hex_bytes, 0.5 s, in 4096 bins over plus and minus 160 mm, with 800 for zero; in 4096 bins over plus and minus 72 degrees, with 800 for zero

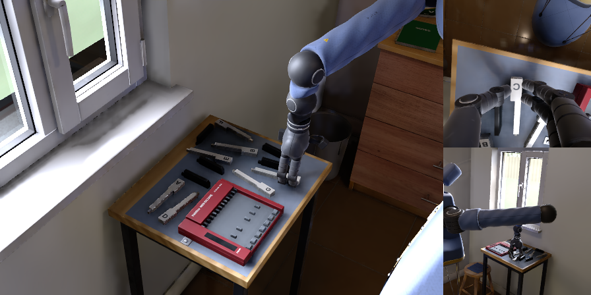R 222 1074 1140, 0 100 0, -39 0 -92, 18, tips 0 -22 176, 15 18 177, -15 18 178. Base. Camera 1098, 1 65 76, 100 -2 0

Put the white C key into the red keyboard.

7BBAFB52A7F581382BFA6800800800800800800800800800801801802
